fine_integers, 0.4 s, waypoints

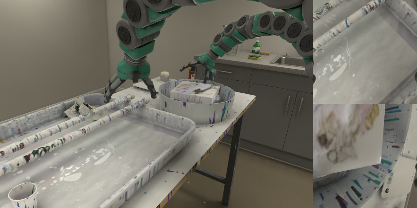R 799 -520 136, 55 19 -81, 77 26 58, 126, tips 0 -79 144, 12 74 147, -12 74 147. L 695 101 230, 39 -29 -87, -64 -77 -3, 126, tips 0 75 146, 12 -74 147, -12 -74 147. Camera 219 623 489, 54 -75 -38, -81 -59 2
79854,-52032,13590,15727,21823,7052,12610,0,-7897,14391,1152,7386,14664,-1151,7386,14665,69484,10087,23049,27301,-10058,7271,12610,0,7534,14562,1151,-7421,14651,-1152,-7407,14654

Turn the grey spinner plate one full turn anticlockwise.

80188,-51950,13064,15526,21585,7376,12610,0,-7783,14409,1152,7360,14675,-1151,7360,14675,69490,10087,23034,27293,-10062,7256,12610,0,7498,14558,1151,-7325,14643,-1151,-7410,14652
